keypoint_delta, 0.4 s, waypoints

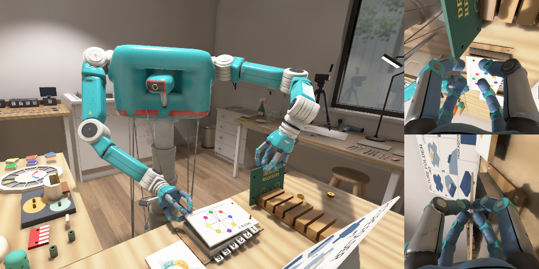R -27 422 569, 65 9 -76, 46 74 48, 9, tips 0 -11 121, 11 0 120, 0 11 120, -12 0 120. L 225 299 676, -39 92 8, 91 40 -10, 30, tips 0 22 123, 21 0 123, 0 -22 123, -21 0 123. Base. Camera 477, 1 29 96, 100 -5 0

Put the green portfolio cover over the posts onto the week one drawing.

R484491520501483500503493500t500497501i503500501m500503501r498500501 L535473611557503454543525462t500500500m500499500r500500500 B500500500
